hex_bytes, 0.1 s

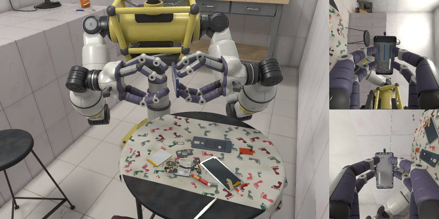R -22 443 874, 98 -3 -19, 3 100 0, 26, tips 29 -26 235, 29 26 235, -29 49 235, -29 -49 235. L 58 444 896, -100 4 -7, -4 -100 0, 51, tips 29 38 234, 29 -39 234, -29 -39 234, -29 42 234. Camera 733, -1 54 84, 100 2 0

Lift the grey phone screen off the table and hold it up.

8008007FA800801800DEF80080080080080080080080080080080080086A7A673489F83A7E2D20800800800800800800800800800800800800
